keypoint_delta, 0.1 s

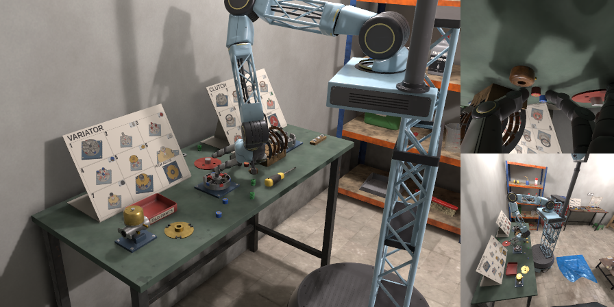R 65 809 1679, -8 74 67, -99 0 -11, 31, tips 0 -28 176, 30 125 157, 0 26 178, -30 125 157. Camera 832, 0 42 91, 100 0 0

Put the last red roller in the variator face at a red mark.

R501500502504500500495500499t500500500i500500500m500500500
